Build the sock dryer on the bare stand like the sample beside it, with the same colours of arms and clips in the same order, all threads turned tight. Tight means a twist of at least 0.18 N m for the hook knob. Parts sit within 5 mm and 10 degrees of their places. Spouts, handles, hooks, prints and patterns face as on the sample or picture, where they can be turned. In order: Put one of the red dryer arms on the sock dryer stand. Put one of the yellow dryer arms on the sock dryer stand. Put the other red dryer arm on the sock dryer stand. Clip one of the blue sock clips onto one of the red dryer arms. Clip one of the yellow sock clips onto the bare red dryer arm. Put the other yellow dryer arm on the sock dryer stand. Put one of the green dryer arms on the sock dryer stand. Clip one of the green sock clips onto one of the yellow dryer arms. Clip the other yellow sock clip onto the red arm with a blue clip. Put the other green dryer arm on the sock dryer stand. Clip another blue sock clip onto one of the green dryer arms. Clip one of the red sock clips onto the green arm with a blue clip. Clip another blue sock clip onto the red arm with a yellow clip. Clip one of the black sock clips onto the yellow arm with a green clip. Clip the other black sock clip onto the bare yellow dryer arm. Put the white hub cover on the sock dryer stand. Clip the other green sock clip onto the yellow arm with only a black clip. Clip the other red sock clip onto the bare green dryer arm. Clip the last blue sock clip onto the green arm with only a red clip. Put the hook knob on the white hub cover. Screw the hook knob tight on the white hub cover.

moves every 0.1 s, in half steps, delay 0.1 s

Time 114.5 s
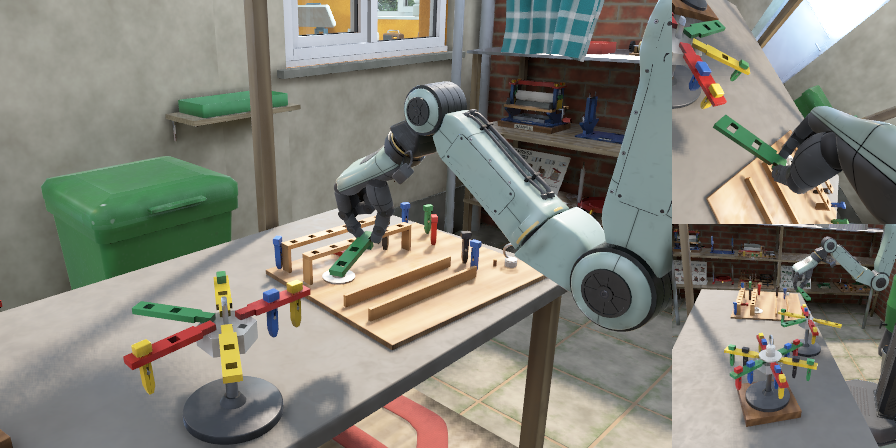C520 R511592492510597522412498547001t520542648i522571650m509554576r486552568e584578413

R466492463498464501500
R466492463497462503500
R466494463496462501500
R468494465496464501500
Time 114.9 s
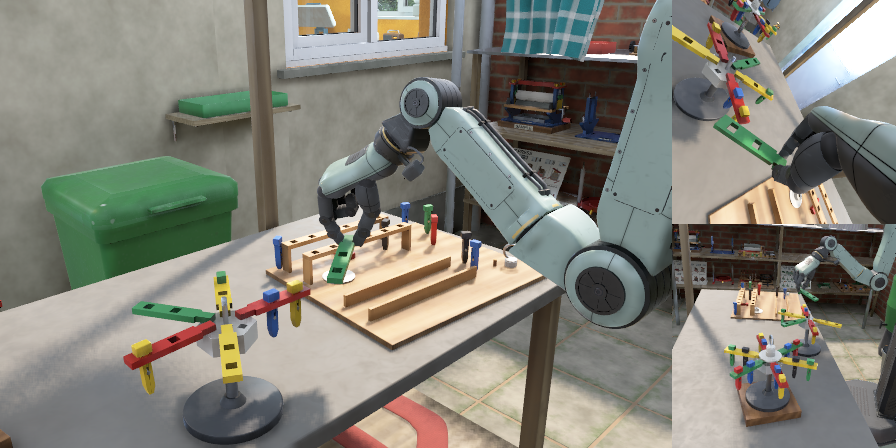C520 R503590484502597523402498520001t520542648i522571650m509554576r486552568e583578415

R468494465496464501500
R466494463496464501500
R468496462496462501500
R468496462496462501500
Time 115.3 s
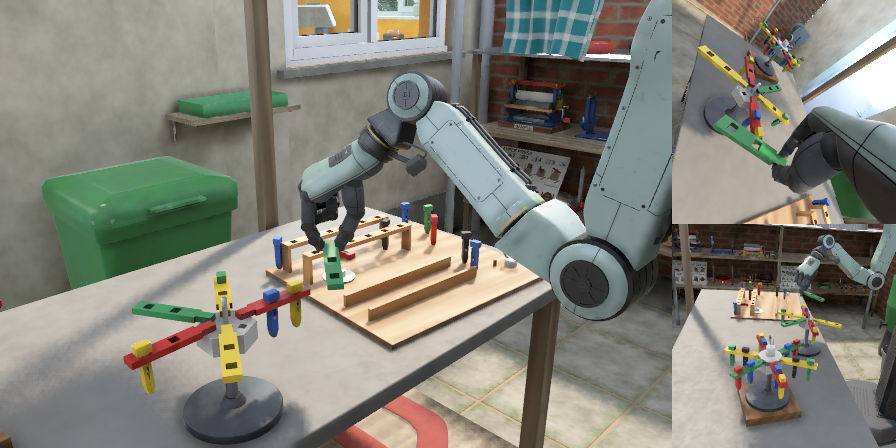C520 R494589474495598520401497488001t520542648i522571650m509554576r486552568e578577419

R468496462496464501500
R469496463496464498500
R468496465496464498500
R466498463494464500500
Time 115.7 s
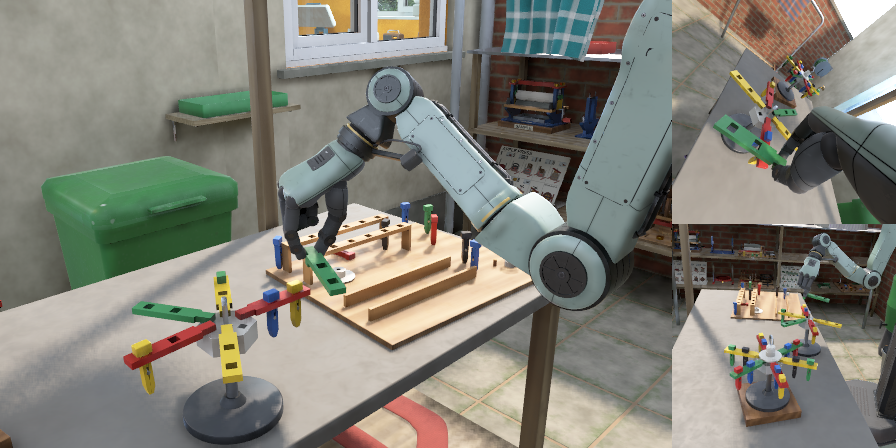C520 R488588467491598517407498463001t520542648i522571650m509554576r486552568e574575422

R468498462494464500500
R469498460496462498500
R468498462496462498500
R468500462496464498500
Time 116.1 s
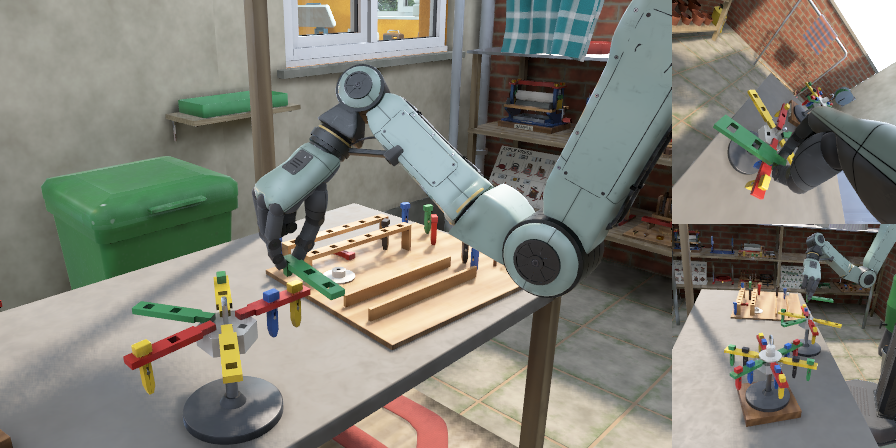C520 R479588457488599510424497435001t520542648i522571650m509554576r486552568e564572427

R468500462495464497500
R469500460495464497500
R469502460495464497500
R468506462496464495500
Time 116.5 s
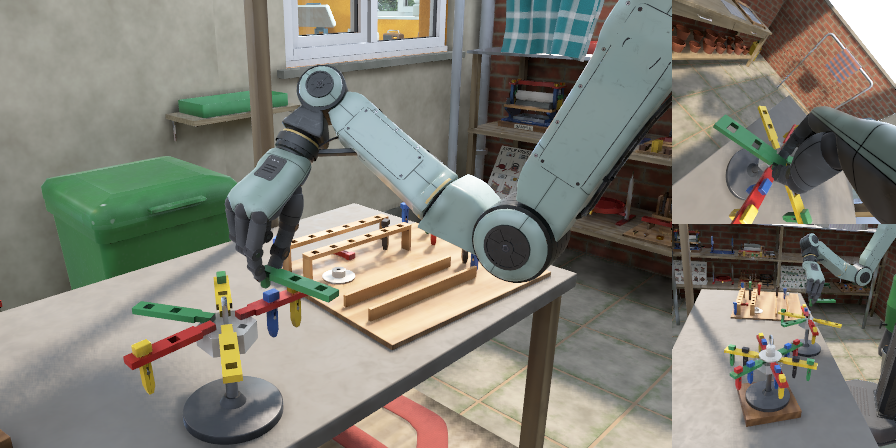C520 R473588449489599504442497419001t520542648i522571650m509554576r486552568e557569430

R469518463497466497500
R473532468497470497500
R483534480499482498500
R495530491498492501500
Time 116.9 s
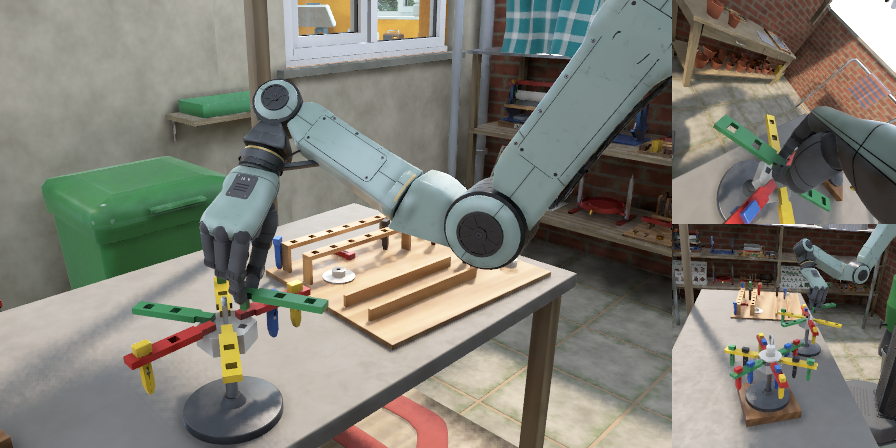C520 R466593441491600500463496407001t520542648i522571650m509554576r486552568e548565431

R502518499498498501500
hold
hold
hold
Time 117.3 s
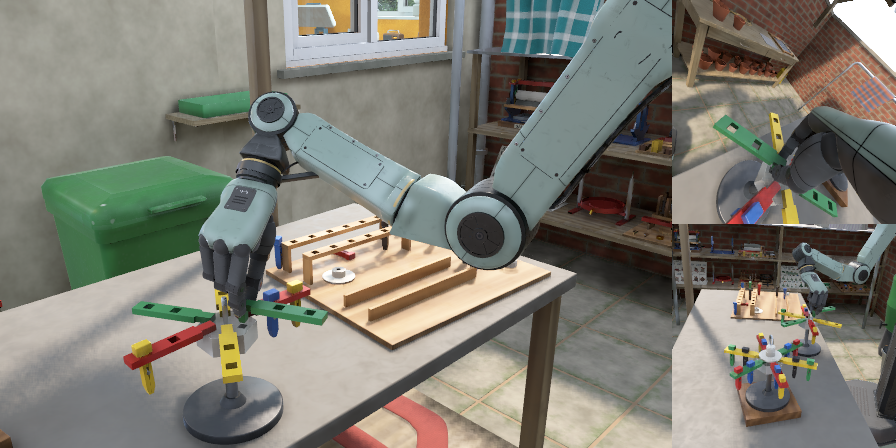C520 R466596441491600499465496406001t520542648i522571650m509554576r486552568e548565431

hold
hold
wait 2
R497504500500498497500
R496506501502496496500
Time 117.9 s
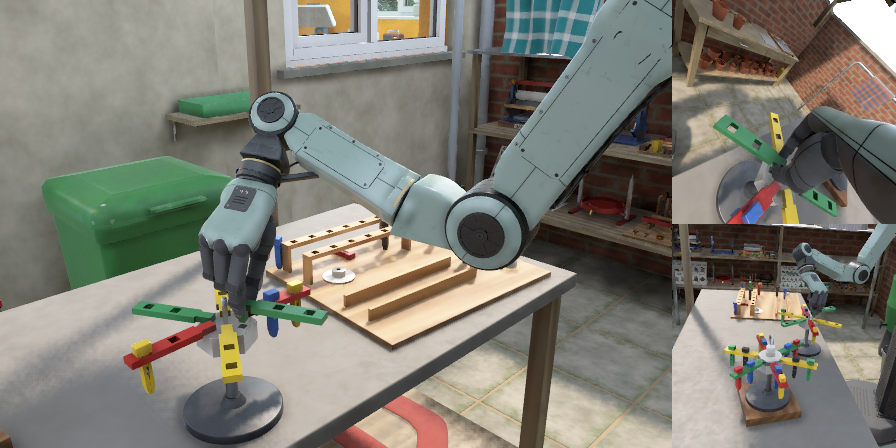C520 R466596441491600499465496406001t520542648i522571650m509554576r486552568e548565431

R496508501
R498508501502500499500
R500508500
R500508500
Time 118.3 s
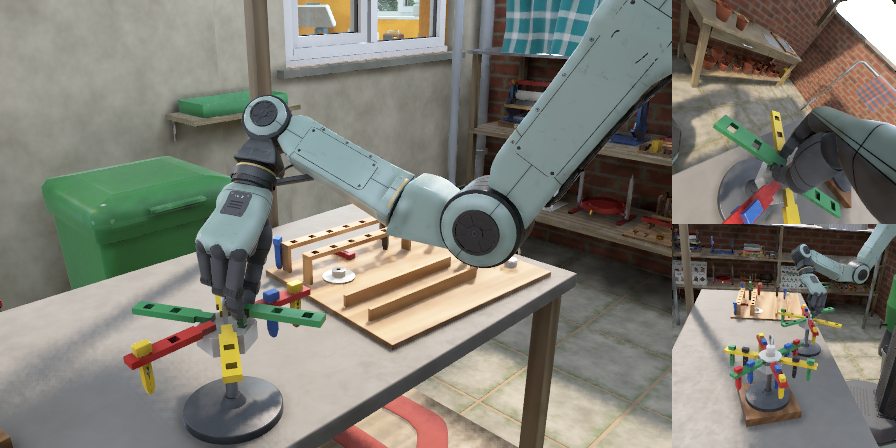C520 R466598441493600500466497406001t520542648i522571650m509554576r486552568e547565431

hold
hold
hold
R500506500
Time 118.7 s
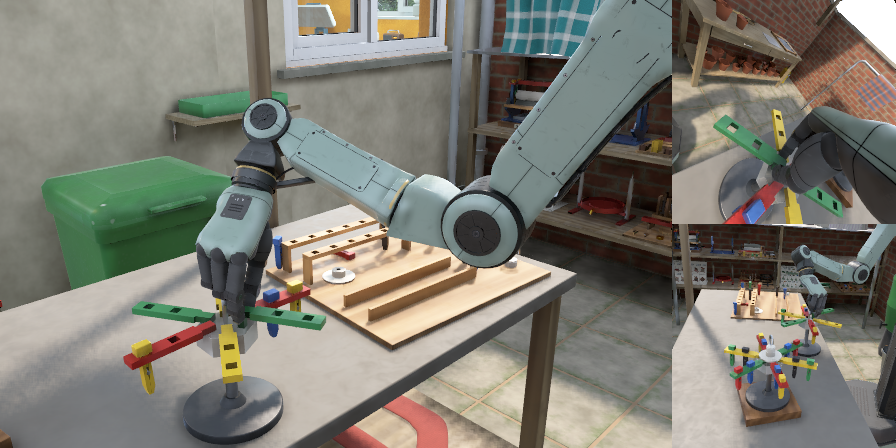C520 R466599441493600500466498406001t520542648i522571650m509554576r486552568e547565431

R500512500
R500514500
R500514500t501513496i502487496
R500508500t500505499i500495499
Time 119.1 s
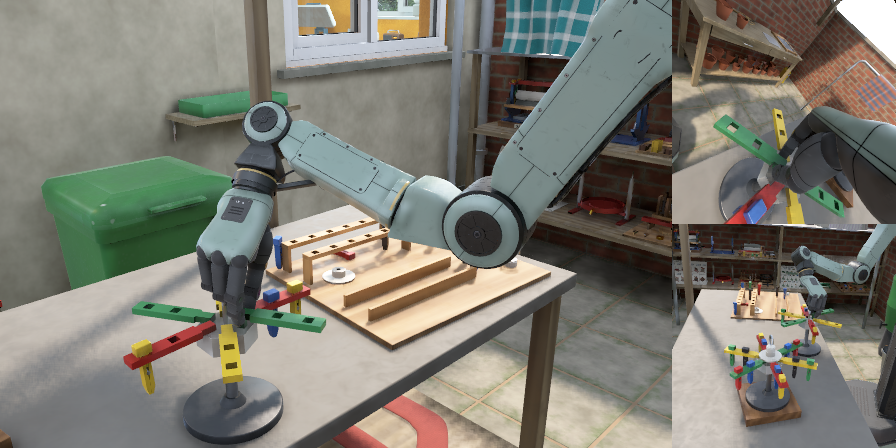C520 R466600441493600500466497406001t520542648i522571649m509554576r486552568e547565431

R500502500t500499500i500501500
R500500500
R500498500t500499500i500501500
R500486500t500499500
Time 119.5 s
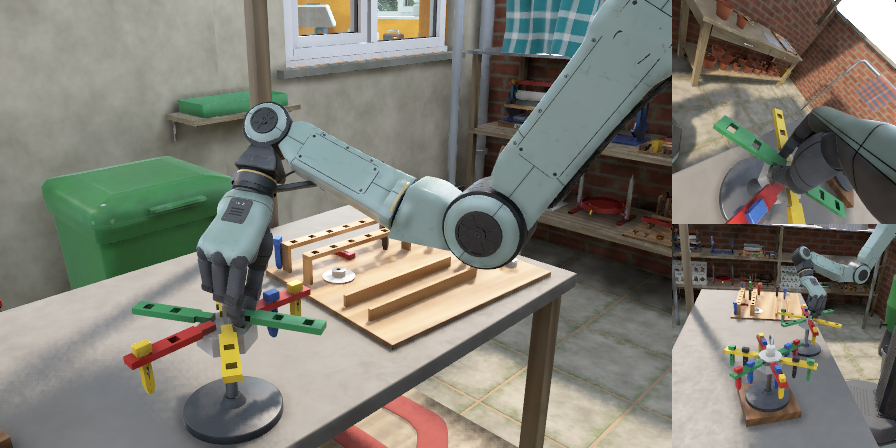C520 R466600441493600500466498406003t520541648i521573650m509554576r486552568e548565430

R500474503t500498500i500502500
R504474515504500505500t500498500
R511486525506500508500t500497500m500499502r500499502
R510502521505500506500t500497500m500501505r500498506
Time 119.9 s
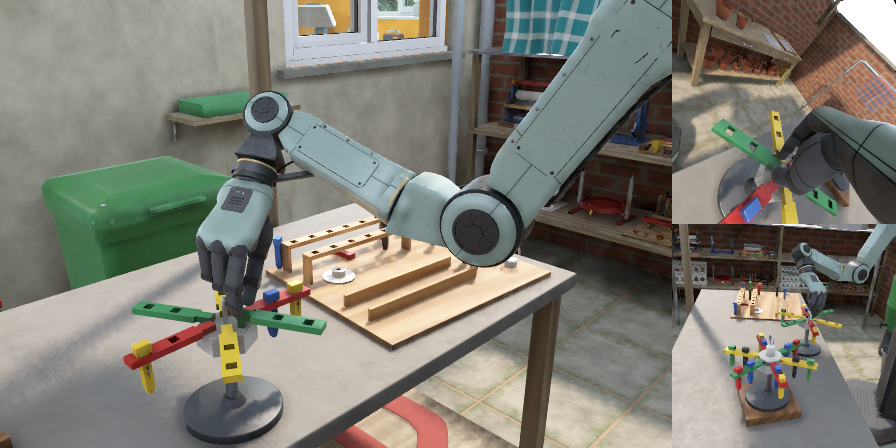C520 R466596443491600501466498406006t520539648i521575650m509554576r486552568e547565431

R505514512i499501500m500500506r500497508
R501522504m500499504r500498508
R498528501502500499500t500499500m499500503
R497530503i499502501m499500503
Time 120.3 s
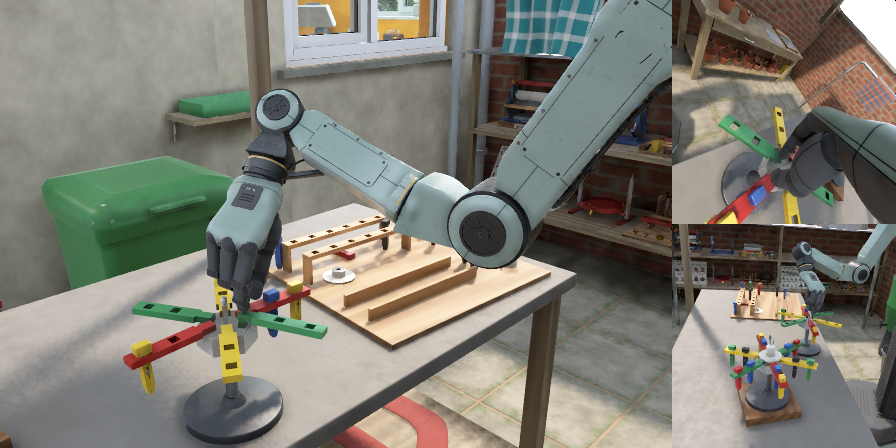C520 R467597445488599503466499406009t520536648i521575649m509554582r487549575e549565431

R497530503
Rm500500503
hold
hold
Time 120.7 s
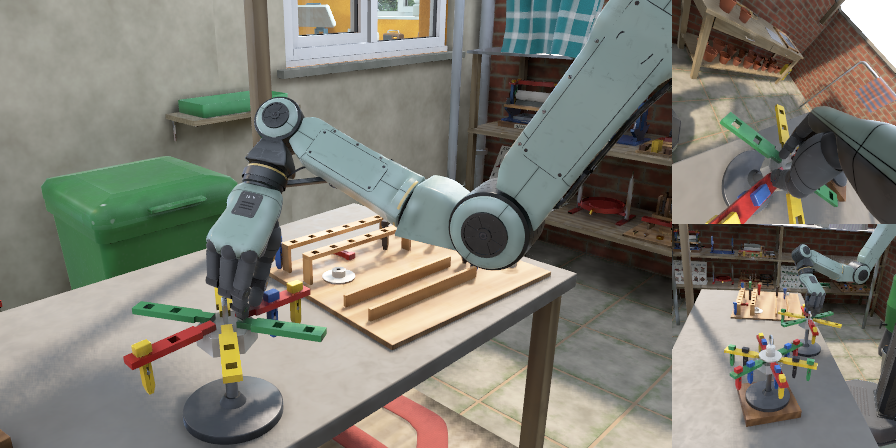C520 R467599445488599503467499406010t520536648i521576650m508553585r487549578e549566431

R500506503t500500501i500502501m500499501
R504490507503502500500m500499501
R522472526504506505500m500499501
R541458546506508510500m500500502r500500501
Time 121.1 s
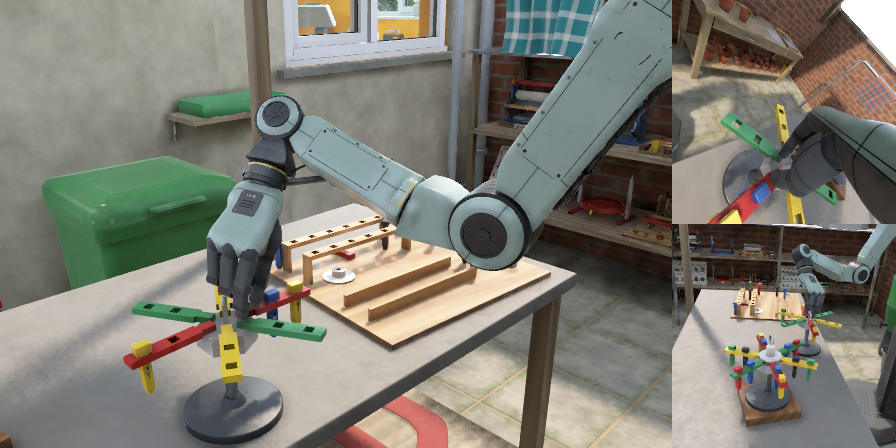C520 R467599446488599504466499406010t520536649i521578651m508553586r487549578e550566431

R558466563507512515500t500499499i500499499m500500502
R569484575507514518500t500498500m500500502r500500501
R568498581508514519500r500500501
R567504580510516518500m500500501
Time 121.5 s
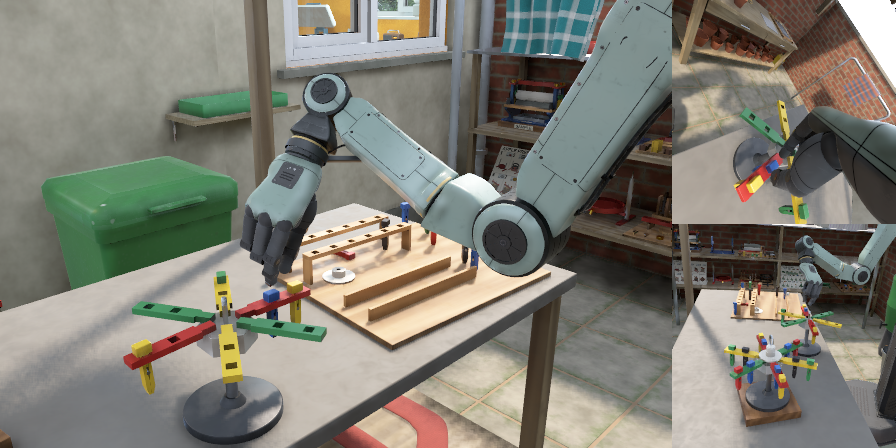C520 R481592462476596511457500410010t520535649i521577650m508552589r487548579e563571432

R569506578510516515500r500500501
R570504580510514515500
R571504581510514515500
R573506580510514512500
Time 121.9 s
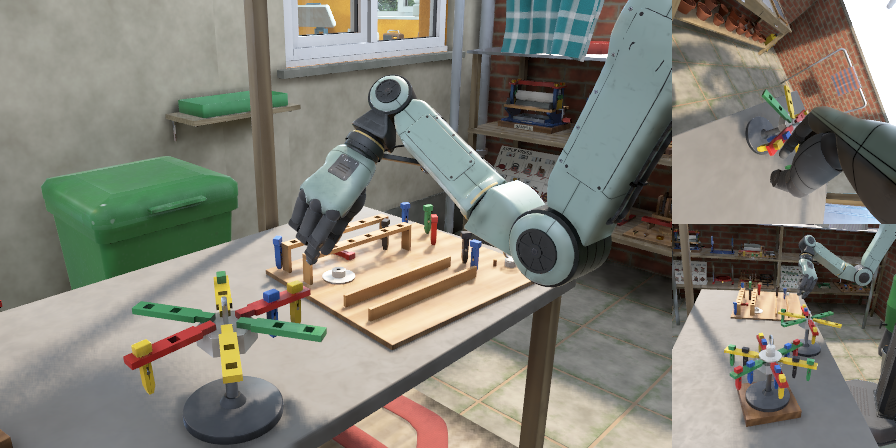C520 R496592480465591521447499415011t519535649i521577650m508552589r487548580e574573432

R570504577509514511500
R570504577509512511500
R570504577509512508500
R572504576508512506500
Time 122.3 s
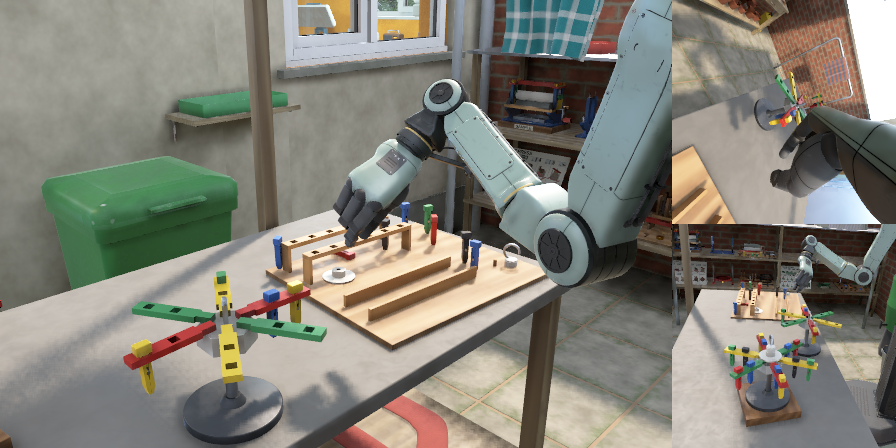C520 R512593498459586531439499421011t519535649i521577650m508552589r487548580e581574434

R572504576508510506500
R573504577507510505500
R573504574504510502500
R573502574504508502500
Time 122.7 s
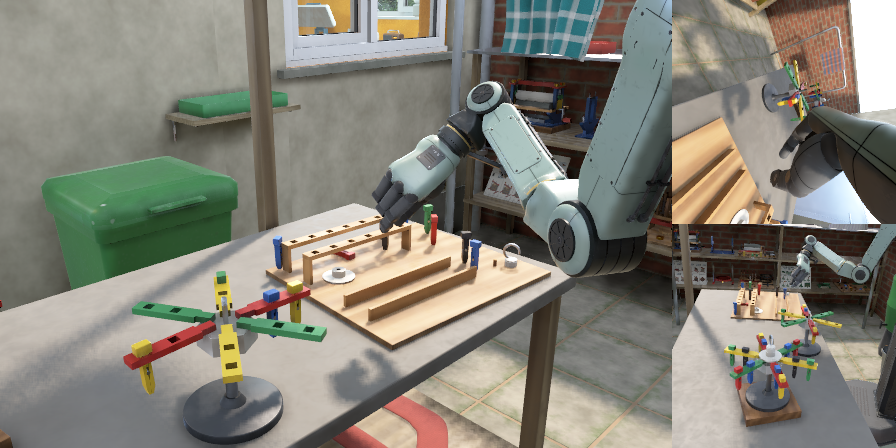C520 R529594515458582538433499426011t519535649i521577650m508552589r487548580e586572440

R575502573503506500500
R576502572502506499500
R576504572499506498500
R576508572499506498500
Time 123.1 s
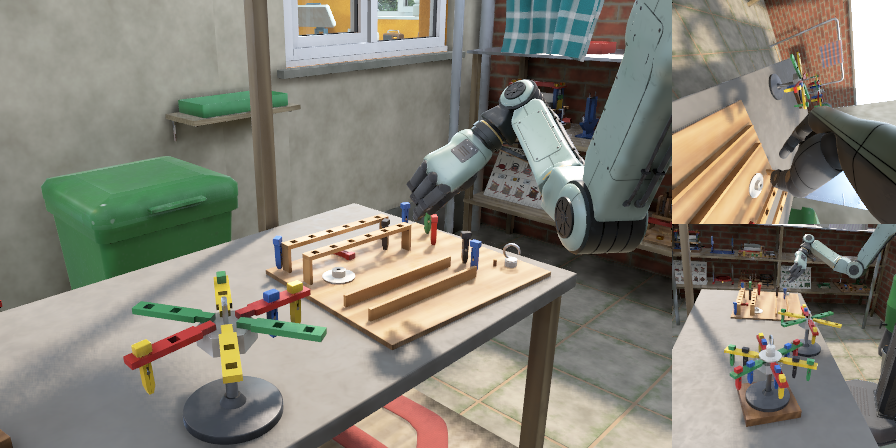C520 R544594529458581541430500429011t519535649i521577650m508552589r487548580e590569448

R578512571500506497500
R575518567499504496500
R571530566499504496500
R566544562500506497500
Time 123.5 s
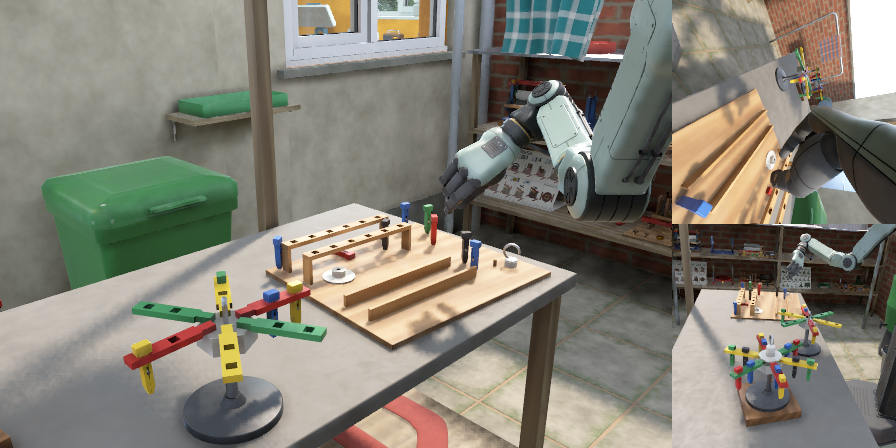C520 R562597544460582541427499431011t519535649i521577650m508552589r487548580e596562461

R552560550
R536566533500502497500
R517556514500502497500
R505538503
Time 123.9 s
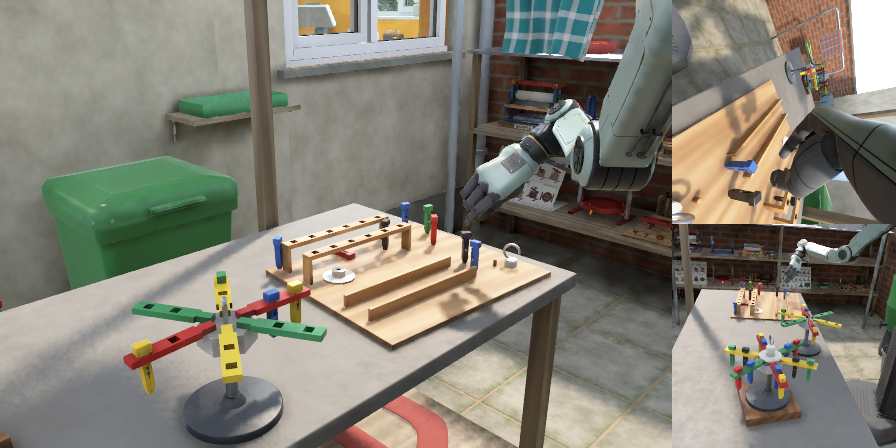C520 R574609555462583541426499433011t519535649i521577650m508552589r487548580e602554471

R500520500
hold
hold
hold
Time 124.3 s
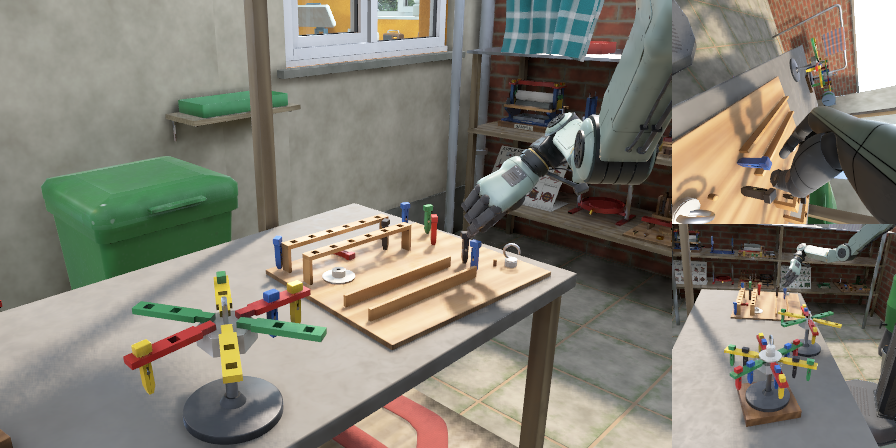C520 R575614556463583542425500434011t519535649i521577650m508552589r487548580e603553472

hold
R497510500500498500500
R497520500500494500500
R498524501
R500522500500498500500t500503500i500499500
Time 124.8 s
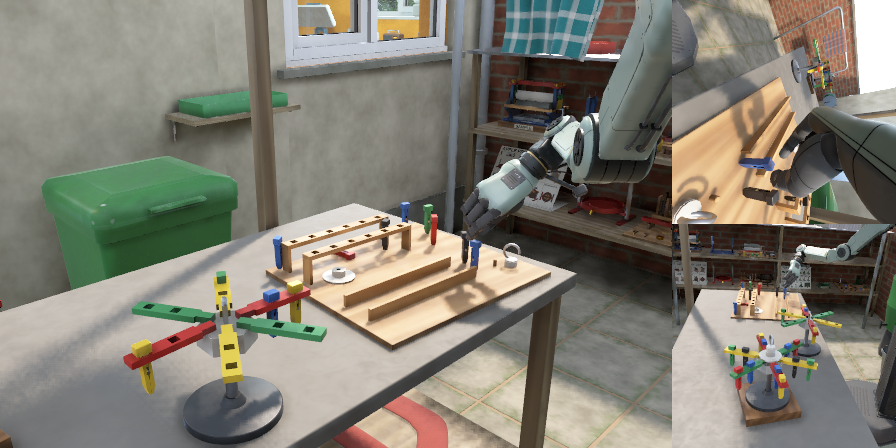C520 R574617556462583541427500432011t519535649i521577650m508552589r487548580e603552473

R499520498t500506500i500496500
R500518500
R500510500t500505500i500496500
Rt500505500i501496500
